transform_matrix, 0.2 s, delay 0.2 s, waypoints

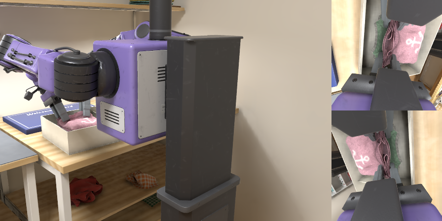R 541 -27 77, -41 25 -88, 91 -2 -42, 22. L 543 66 77, -42 -23 -88, -91 3 42, 24. Base. Camera -612 601 455, 70 -66 -27, -68 -73 1
right matrix: 0.126 0.905 -0.406 0.541 0.968 -0.022 0.250 -0.027 0.218 -0.425 -0.879 0.077; gripper: 0.022
left matrix: 0.075 -0.905 -0.418 0.543 -0.973 0.025 -0.230 0.066 0.219 0.424 -0.879 0.077; gripper: 0.024
base: 0.000 0.000 0.000

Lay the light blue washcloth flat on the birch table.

right matrix: 0.090 0.960 -0.265 0.558 0.970 -0.024 0.243 -0.028 0.227 -0.279 -0.933 0.093; gripper: 0.025
left matrix: 0.040 -0.960 -0.277 0.560 -0.971 0.028 -0.239 0.066 0.237 0.279 -0.931 0.093
